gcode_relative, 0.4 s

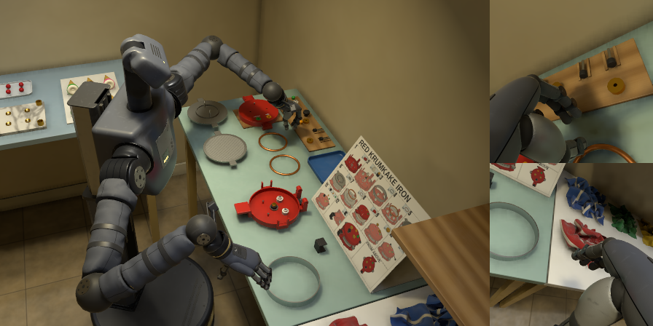R 450 -400 213, 0 0 -100, 99 17 0, 96, tips 15 -12 123, 21 106 124, 4 106 125, -13 107 122, -28 104 102. L 486 470 72, 0 0 -100, -66 -75 0, 24, tips 15 -28 124, 24 -67 126, 6 -67 125, -10 -40 66, -21 -39 60. Base. Camera 559 -1181 1295, -11 74 -66, 98 18 4

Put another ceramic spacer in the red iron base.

T2 G91 G1 X6.9 Y32.5 Z-1.8 A-0.4 B-0.1 C-14.9 S33.8
